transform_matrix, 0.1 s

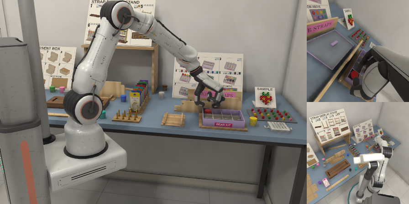R 697 -30 58, -3 2 -100, 79 -62 -3, 18, tips 24 37 155, 25 92 157, 9 62 96, -14 59 85, -30 57 77. Base. Camera -269 -929 543, 54 77 -34, 82 -57 1
matrix: 0.618 0.785 -0.025 0.697 0.786 -0.618 0.023 -0.030 0.003 -0.034 -0.999 0.058; gripper: 0.018; thumb: 0.024 0.037 0.155; index: 0.025 0.092 0.157; middle: 0.009 0.062 0.096; ring: -0.014 0.059 0.085; little: -0.030 0.057 0.077
base: 0.000 0.000 0.000

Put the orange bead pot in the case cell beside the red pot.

matrix: 0.618 0.786 -0.013 0.693 0.786 -0.618 0.013 -0.007 0.002 -0.018 -1.000 0.093; gripper: 0.017; thumb: 0.024 0.039 0.155; index: 0.025 0.093 0.157; middle: 0.009 0.062 0.103; ring: -0.014 0.058 0.088; little: -0.029 0.055 0.082
